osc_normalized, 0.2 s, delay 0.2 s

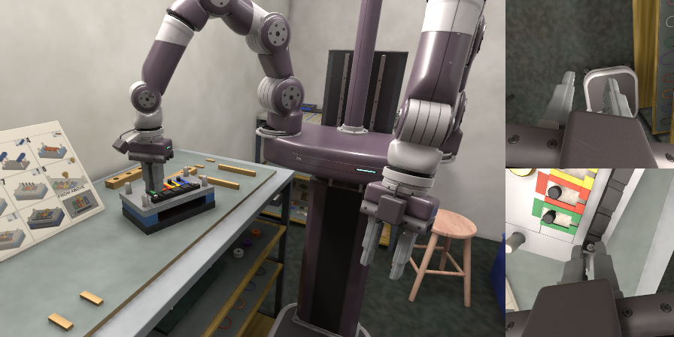R 339 -412 127, -2 1 -100, -22 98 1, 14. L 424 134 149, 21 -6 -98, -32 -95 -1, 36. Base. Camera 880 113 462, -84 -39 -36, -43 90 3

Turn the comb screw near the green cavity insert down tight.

[0.004, -0.001, 0.060, 0.000, 0.000, 0.000, 0.70, -0.002, 0.002, 0.000, 0.000, 0.000, 0.000, 0.23, 0.000, 0.000, 0.000]
